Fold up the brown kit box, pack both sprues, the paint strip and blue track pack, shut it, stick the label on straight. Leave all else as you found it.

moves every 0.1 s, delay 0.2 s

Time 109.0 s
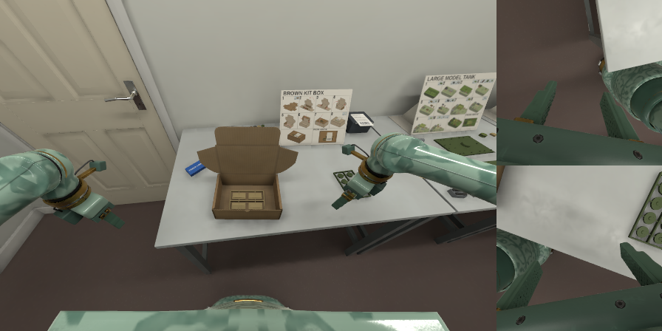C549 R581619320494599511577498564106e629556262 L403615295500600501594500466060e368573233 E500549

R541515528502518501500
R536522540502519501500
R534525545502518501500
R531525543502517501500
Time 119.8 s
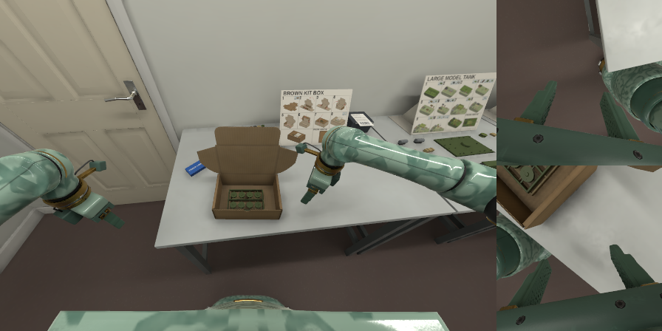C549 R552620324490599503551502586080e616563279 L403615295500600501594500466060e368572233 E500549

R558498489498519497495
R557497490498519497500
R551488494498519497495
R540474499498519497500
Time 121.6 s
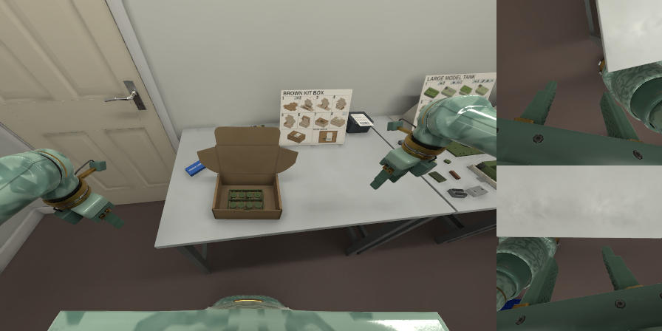C549 R598602320500600499594500535060e633547257 L403615295500600501594501466060e368572233 E500549

B503496520
B504493530
B505491539
B507489548
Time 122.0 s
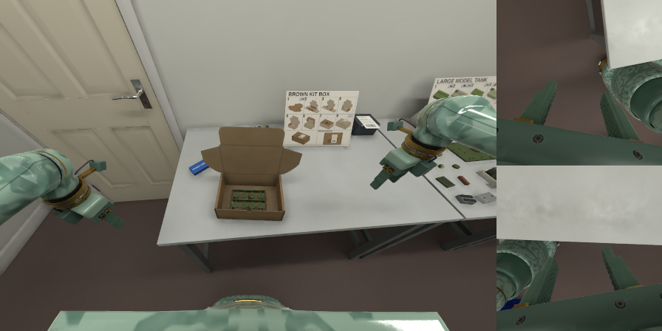C549 R598601320500600500594500535060e633547255 L403615295500600501594501466060e368572234 E500549

B509487557
B509486563
B510485569
B511484574
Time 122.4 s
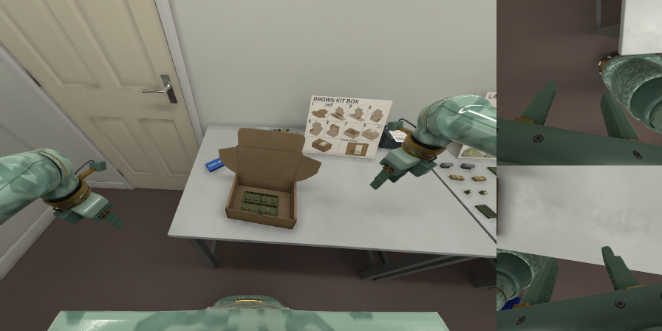C549 R598602320500600500594501535060e633547253 L403615295500600501594501466060e368572236 E500549

B512483578
B512483580
B512483580
B512482579
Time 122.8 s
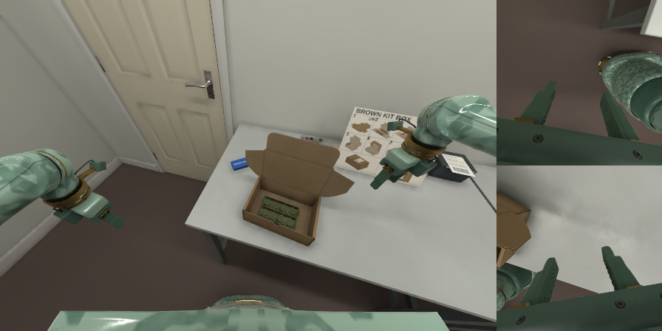C549 R598602320500600499594501535060e633547252 L403615295500600501594501466060e368572236 E500549

B511483576
B510484573
B510485568
B509487560
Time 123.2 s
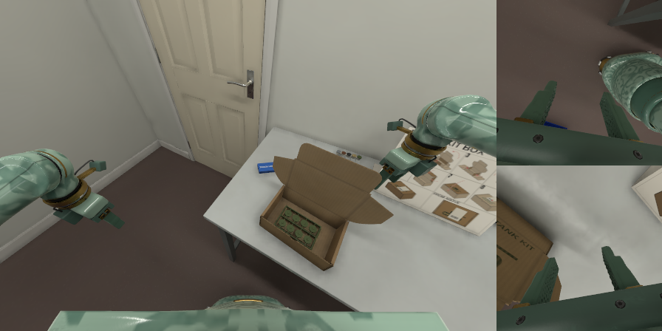C549 R598602320500600499594501535060e633547253 L403615295500600501594501466060e367572236 E500549

B508488553
B506490545
B505492536
B504494526
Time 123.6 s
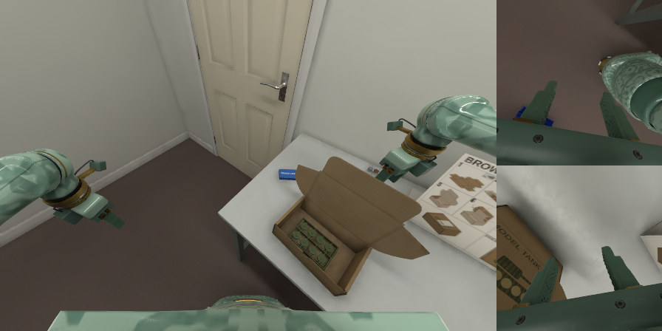C549 R598602320500600499594501535060e633547254 L403615295500600501594500466060e368572235 E500549

B502496516
hold
hold
hold
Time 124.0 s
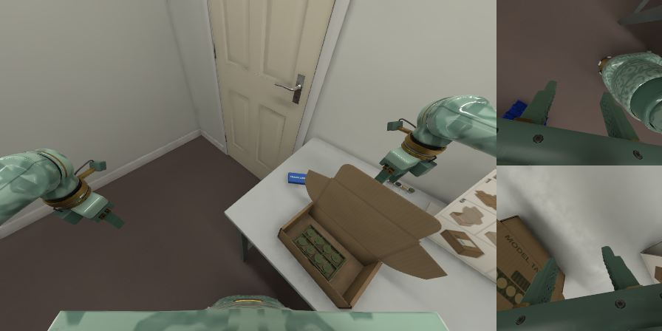C549 R598602320500600499594500535060e633547256 L403615295500600501594501466060e368572233 E500549

hold
hold
hold
R503501501501501500495
R517508509506508499500
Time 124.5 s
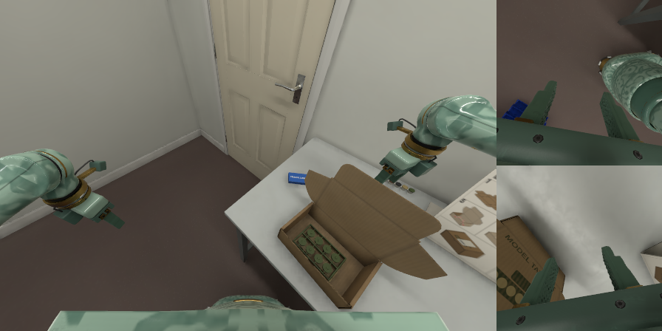C549 R598602320500600499594500535060e633547257 L403615295500600501594501466060e368572233 E500549

R532517517511515498495
R542522521514519498500
R546523523516520497495
R548523524517521497500
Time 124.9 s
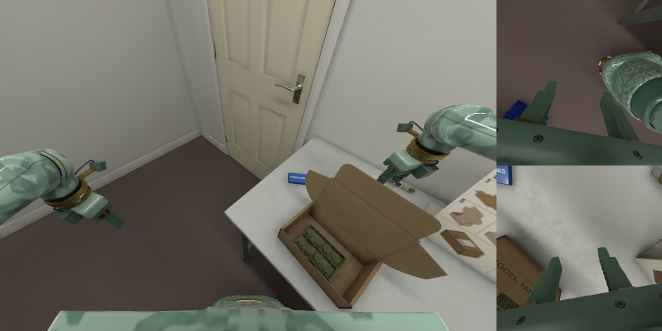C549 R607607326502599510598496520050e634548254 L403615295500600501594501466060e368572233 E500549

R548523524517522497495
R548523523516522497500
R548522523516521497495
R549522523517521496500
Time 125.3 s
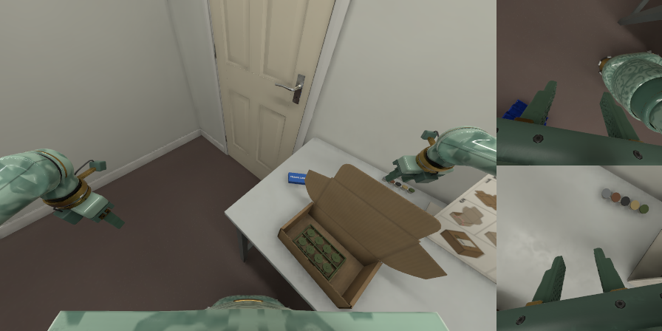C549 R628617336512594530599491486040e635550250 L403615295500600501594501466060e368572233 E500549

R548522522517521496495
R547522521517521497500
R544523520515520497495
R532524514511514497500
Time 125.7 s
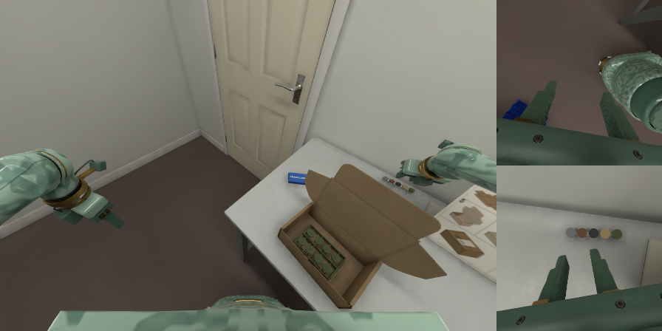C549 R649627347529585545589495454030e633555253 L403615295500600501594501466060e368572233 E500549

R519526508507508498495
R508524503504504499500e491513511
R502521500502502499495e493509509
R500512500
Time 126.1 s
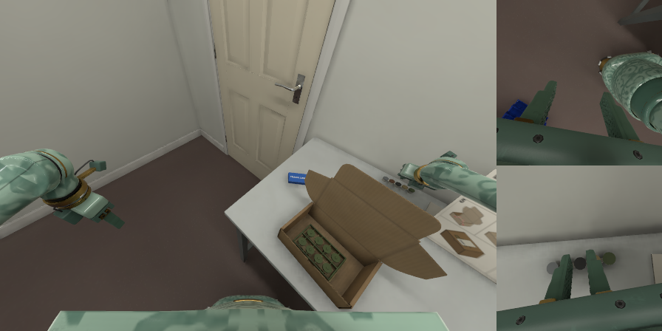C549 R661637352539578550579500439020e628564259 L403615295500600501594501466060e368572233 E500549

R500504500500500500495
hold
hold
hold
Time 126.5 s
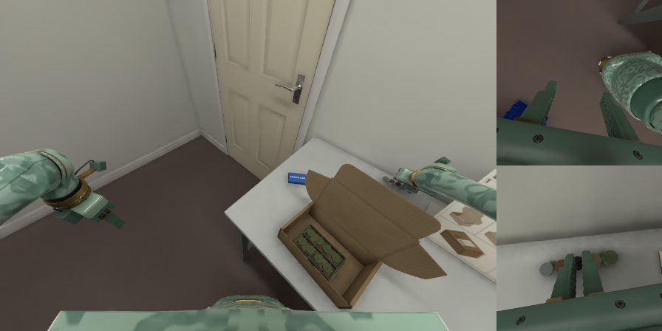C549 R661643352540577550578500438010e626566262 L403615295500600501594501466060e368572233 E500549

R499501501
R499502503
R500503504500500500503
R500503504500500500503
R500503502500500500496
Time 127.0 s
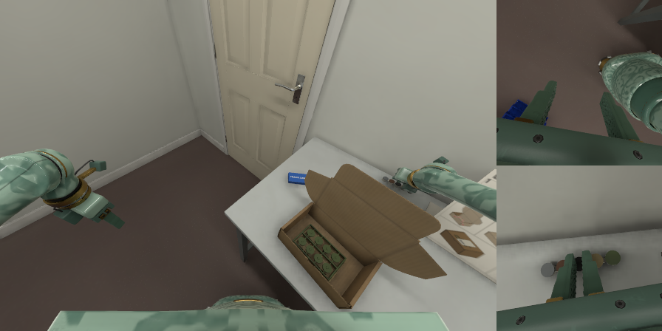C549 R661643353540577550578500438010e626567263 L403615295500600501594501466060e368572233 E500549

R499504501
R500505500
R500505499
R500500500
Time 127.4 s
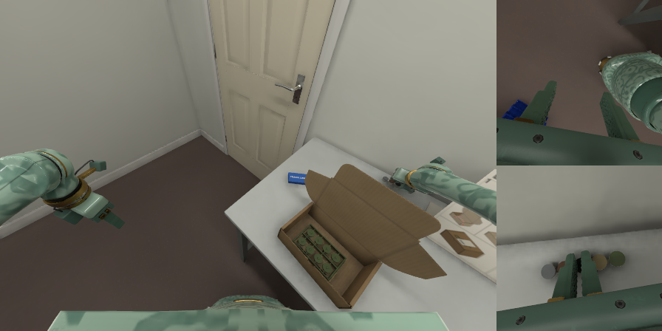C549 R661645354540577550578500438008e624568264 L403615295500600501594501466060e368572233 E500549

hold
hold
R500500499
hold
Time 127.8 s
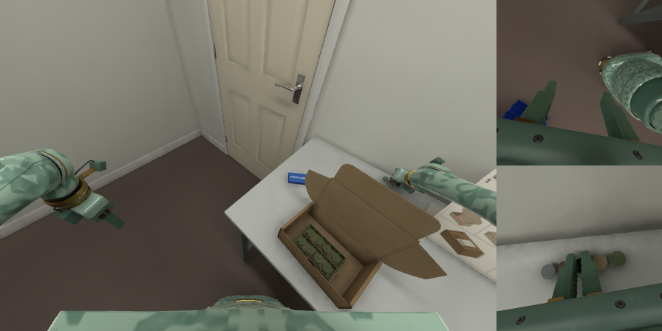C549 R661645354540577550578500438008e624569265 L403615295500600501594501466060e368572233 E500549

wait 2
R500500499
R500501499
R495502496
R488502490
R482501486
R479501484
R477501484
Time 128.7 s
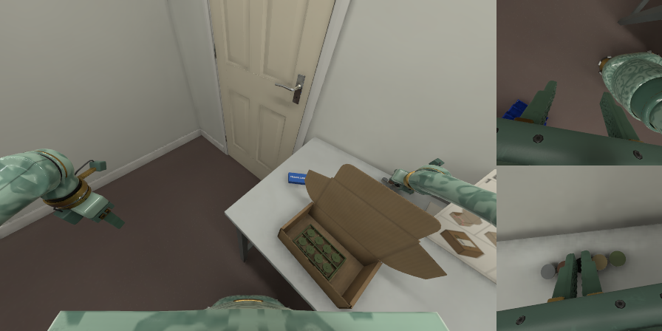C549 R660645353540576550578500438008e626568262 L403615295500600501594501466060e368572233 E500549

R478501484
R478501484
R478501484
R478501484
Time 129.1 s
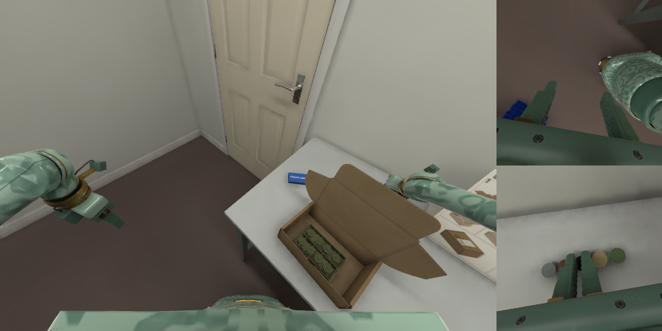C549 R649645345540576551578500438008e629566255 L403615295500600501594501466060e368572233 E500549

R478501484
R480501485
R483501487
R488501492
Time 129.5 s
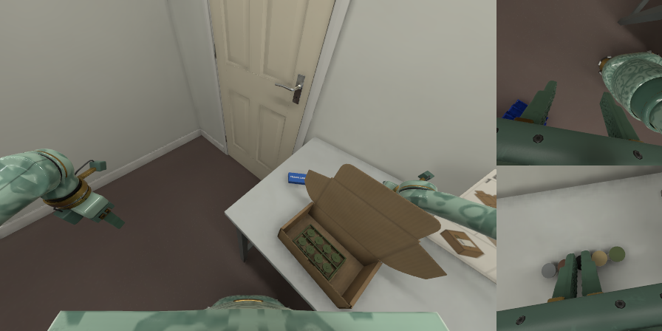C549 R641645339540576551578500438008e631564251 L403615295500600501594501466060e368572233 E500549

hold
hold
R500499500500500500500
R500492500
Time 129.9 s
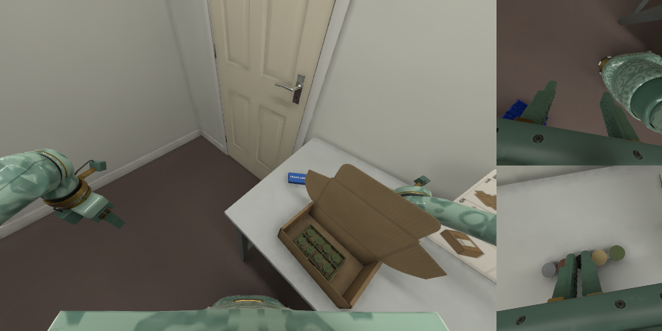C549 R635645335540576551578500438008e632564249 L403615295500600501594501466060e368572233 E500549

R500485500499499500500
R500483500498495500500
R500485501495490500507
R499489501491482499500
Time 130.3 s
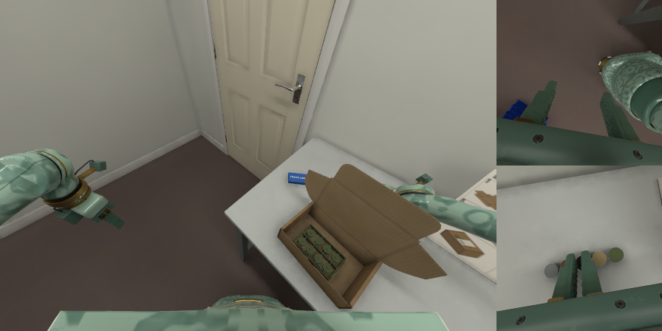C549 R634642334540577550579500438008e633562248 L403615295500600501594501466060e368572233 E500549

R498494501487475499512
R499496500485472499500
R499496500485471498506
R499496500485470498500
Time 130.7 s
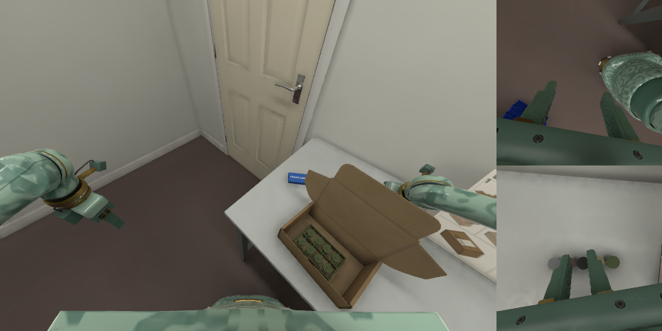C549 R634638335528583549592492461021e635557247 L403615295500600501594501466060e368572233 E500549

R498496499485470499507
R498496498485470499500
R499496498485470498506
R500496498485470498500
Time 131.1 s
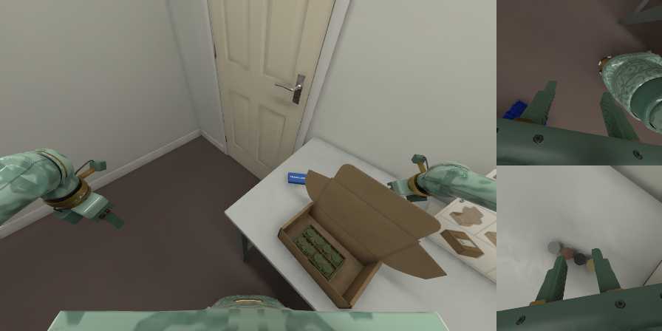C549 R633636335511592537599486506034e635555249 L403615295500600501594501466060e368572233 E500549

R500496498485470499507
R501496498485470498500
R501498498485472498503
R501507498488478498500
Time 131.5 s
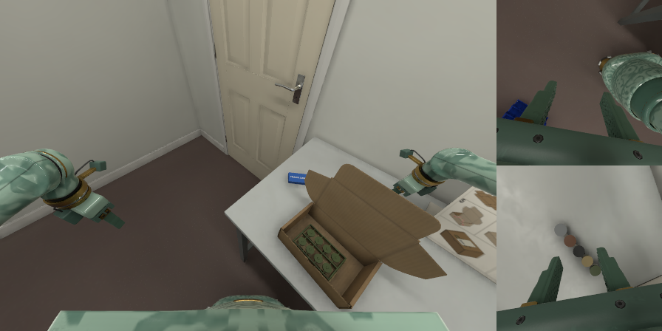C549 R633634334500598518585490552047e632557255 L403615295500600501594501466060e368572233 E500549

R500516498493486499500
R501523498496493499500
R501524499
R500515500
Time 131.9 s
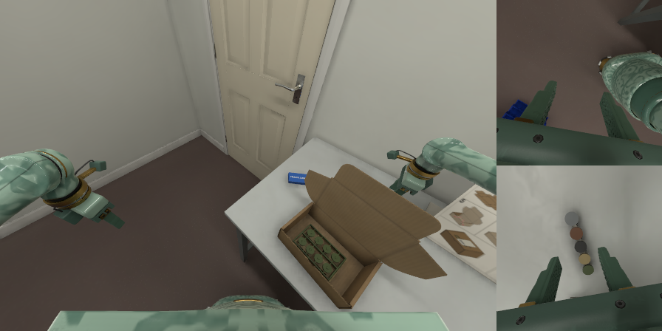C549 R633637333499600501562500578050e627561263 L403615295500600501594501466060e368572233 E500549

hold
hold
hold
R501507499500498500500
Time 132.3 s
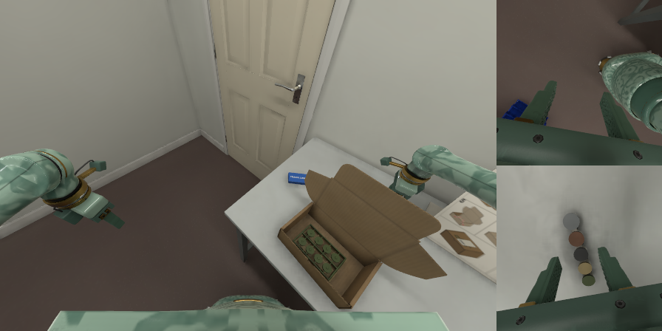C549 R634644333500600499561501579050e625564266 L403615295500600501594501466060e368572233 E500549

R502513499500497500497
R501513499
R501509499501499500495
R500506499
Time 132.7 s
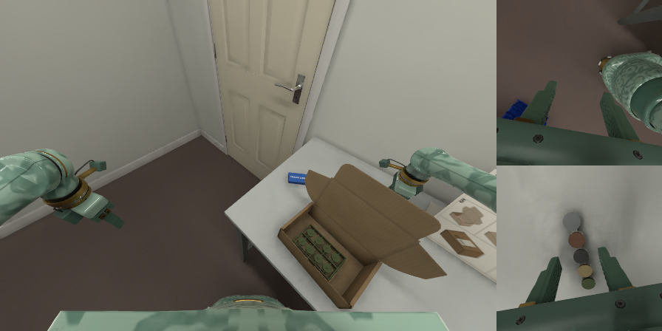C549 R634647333500600499559501581049e624566266 L403615295500600501594501466060e368572233 E500549

R500503500500500500495
R500502500
R500500500500500500495
hold
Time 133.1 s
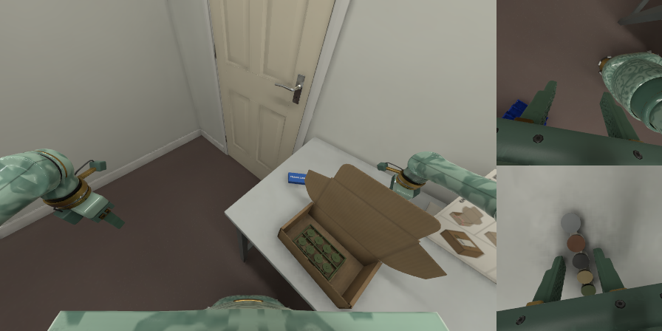C549 R634650333500600500558500581039e623567267 L403615295500600501594501466060e368572233 E500549

R500499500500500500495
hold
R500500500500500500495
hold
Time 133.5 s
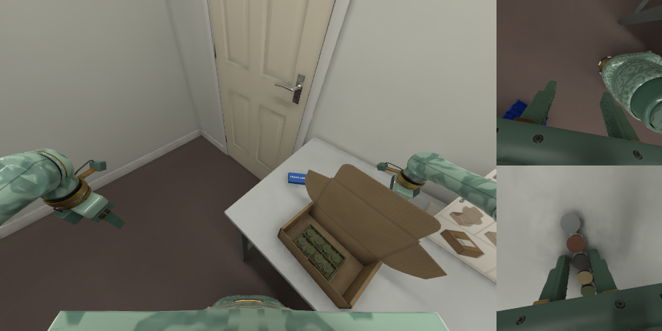C549 R634650333500600500558501581029e623567267 L403615295500600501594501466060e368572233 E500549

R500500499500500500495
hold
R500499500500500500495
hold
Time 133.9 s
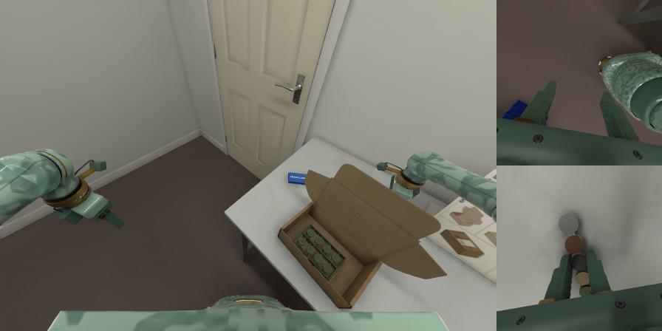C549 R634650333500600499558501581021e623567267 L403615295500600501594501466060e368572233 E500549

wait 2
R500488499e505490497
R498476499500501500500
R491468496500505500500
R482464494500509500500
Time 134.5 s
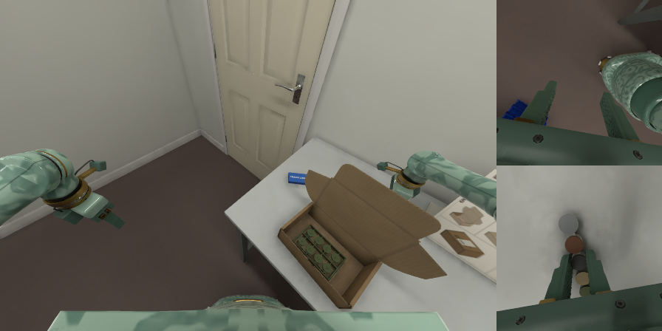C549 R634649333500600500558500581020e624566266 L403615295500600501594501466060e368572233 E500549

R473460491500513500500
R466458488499516501500
R464458487499518501500
R463458487499518501500
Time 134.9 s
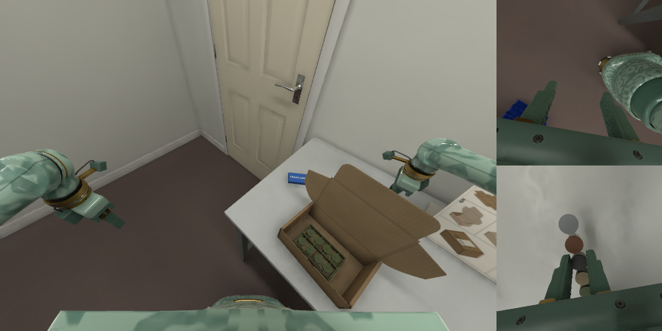C549 R627633330501600501568499573020e630558260 L403616295500600501594501466060e368573233 E500549

R463458487499518501500
R464458488499518500500
R468463489499516500500
R474469491499513501500
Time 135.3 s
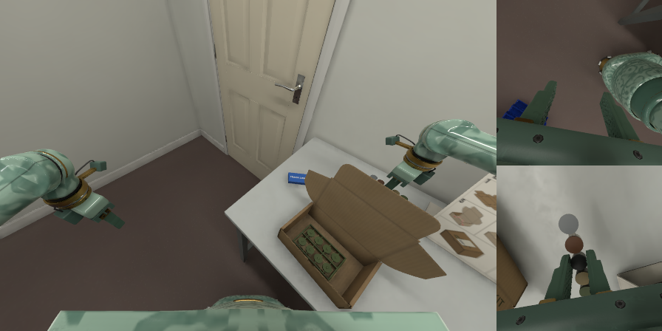C549 R611615325500600501585500552020e633550256 L403616295500600501594501466060e368573233 E500549

R485483495499507501500
R495494498
R499499500500501500500
hold
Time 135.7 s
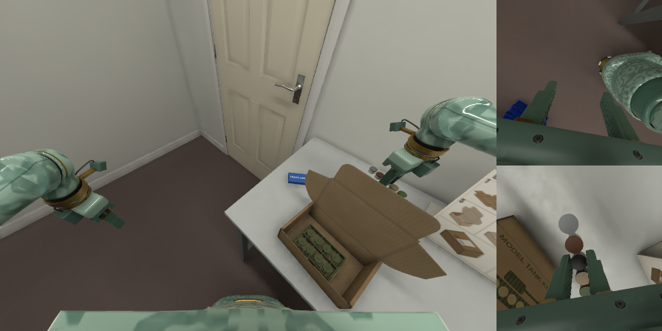C549 R600602321500600500594500535020e633547256 L403616296500600501594501466060e368573233 E500549

hold
hold
B499501495
B498504485
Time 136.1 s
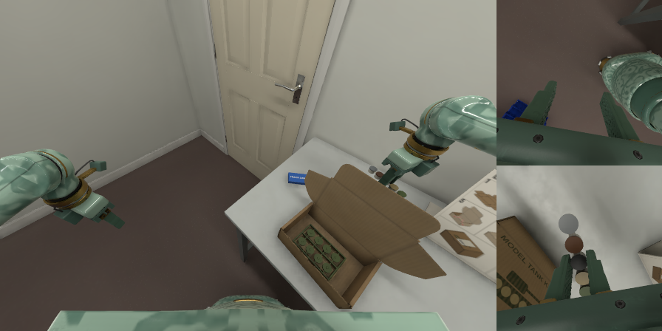C549 R600602321500600500594500535020e633547256 L403616295500600501594501466060e368573233 E500549

B498506475
B497508465
B495511456
B494513448
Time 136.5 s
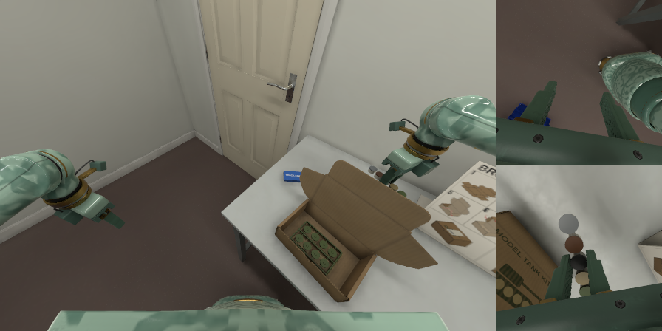C549 R600602321500600500594500535020e633547258 L403616296500600501594501466060e368573231 E500549

B494514440
B493516433
B493518428
B493519425
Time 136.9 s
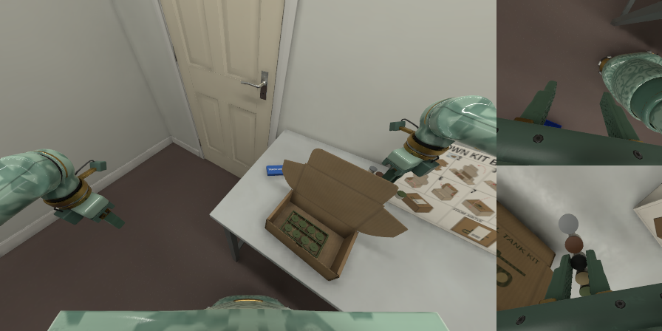C549 R600602321500600500594500535020e633547261 L403616296500600501594501466060e369573230 E500549

B492519422
B492519421
B492519421
B492519422
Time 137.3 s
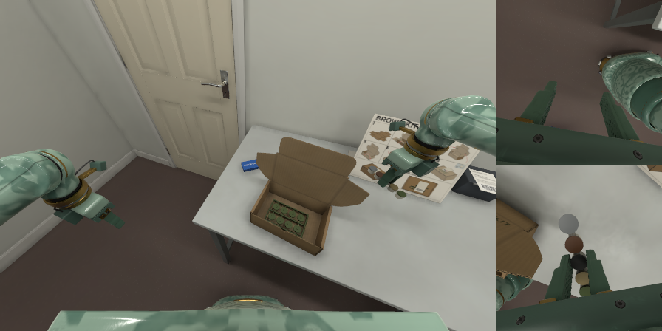C549 R600602321500600500594500535020e633547256 L403616295500600501594501466060e368573233 E500549

B493518427
B493517431
B493516436
B494514443
